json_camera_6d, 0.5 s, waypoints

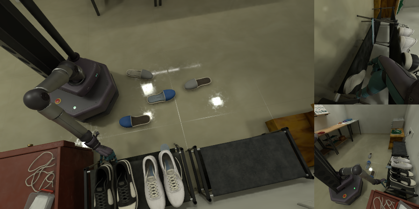R -330 388 1023, 4 95 31, 100 -3 -3, 63, tips 15 -6 124, 15 100 125, 6 44 74, -10 40 66, -21 39 59. Base. Camera 1308, -3 -36 -93
{"arm": {"position": [-0.330, 0.388, 1.023], "rotation": [0.019, -0.311, 0.950, 0.999, -0.035, -0.031], "gripper": 0.063, "thumb": [0.015, -0.006, 0.124], "index": [0.015, 0.100, 0.125], "middle": [0.006, 0.044, 0.074], "ring": [-0.010, 0.040, 0.066], "little": [-0.021, 0.039, 0.059]}, "base": [0.000, 0.000, 0.000]}

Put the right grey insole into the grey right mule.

{"arm": {"position": [-0.323, 0.479, 1.039], "rotation": [0.011, -0.207, 0.978, 0.999, -0.038, -0.019], "gripper": 0.063, "thumb": [0.015, -0.006, 0.124], "index": [0.015, 0.100, 0.125], "middle": [0.006, 0.044, 0.073], "ring": [-0.010, 0.040, 0.066], "little": [-0.022, 0.039, 0.058]}, "base": [0.000, 0.000, 0.000]}
